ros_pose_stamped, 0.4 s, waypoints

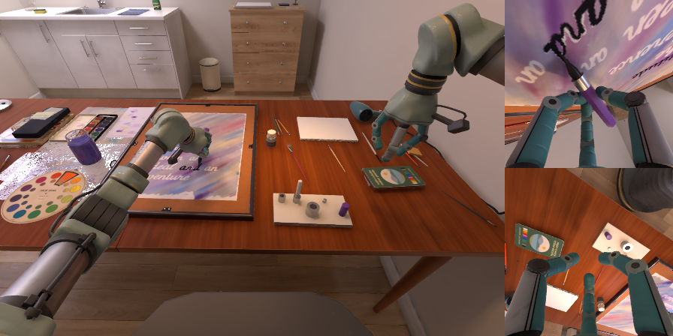R 536 -325 980, 0 0 -100, 5 100 0, 34, tips 0 -25 146, 22 13 147, -22 13 147. L 768 174 813, 63 -15 -77, 23 97 0, 10, tips 0 20 146, 5 -8 143, -7 -8 143. Base. Head 0 42. Camera 110 -1 1309, 74 0 -67, 0 -100 0
right_pose: {position: {x: 0.5356, y: -0.3248, z: 0.9795}, orientation: {x: 0.023, y: 1.000, z: 0.002, w: 0.001}}
right_gripper: {position: 0.0341}
right_thumb: {thumb_x: 0.0000, thumb_y: -0.0250, thumb_z: 0.1464}
right_index: {index_x: 0.0215, index_y: 0.0126, index_z: 0.1468}
right_middle: {middle_x: -0.0217, middle_y: 0.0127, middle_z: 0.1467}
left_pose: {position: {x: 0.7678, y: 0.1743, z: 0.8131}, orientation: {x: 0.107, y: 0.934, z: -0.039, w: 0.340}}
left_gripper: {position: 0.0104}
left_thumb: {thumb_x: 0.0000, thumb_y: 0.0196, thumb_z: 0.1460}
left_index: {index_x: 0.0048, index_y: -0.0082, index_z: 0.1434}
left_middle: {middle_x: -0.0066, middle_y: -0.0082, middle_z: 0.1425}
base: {forward: 0.0000, left: 0.0000, turn_left: 0.000}
head: {pan: -0.001, tilt: 0.732}

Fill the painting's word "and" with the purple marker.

right_pose: {position: {x: 0.5356, y: -0.3247, z: 0.9796}, orientation: {x: 0.023, y: 1.000, z: 0.002, w: 0.001}}
right_thumb: {thumb_x: 0.0000, thumb_y: -0.0246, thumb_z: 0.1464}
right_index: {index_x: 0.0214, index_y: 0.0126, index_z: 0.1469}
right_middle: {middle_x: -0.0214, middle_y: 0.0133, middle_z: 0.1466}
left_pose: {position: {x: 0.7708, y: 0.1787, z: 0.8127}, orientation: {x: 0.107, y: 0.933, z: -0.039, w: 0.340}}
left_gripper: {position: 0.0000}
left_thumb: {thumb_x: 0.0000, thumb_y: -0.0030, thumb_z: 0.1333}
left_index: {index_x: -0.0101, index_y: 0.0069, index_z: 0.1304}
left_middle: {middle_x: 0.0076, middle_y: 0.0037, middle_z: 0.1323}
base: {forward: 0.0000, left: 0.0001, turn_left: 0.000}
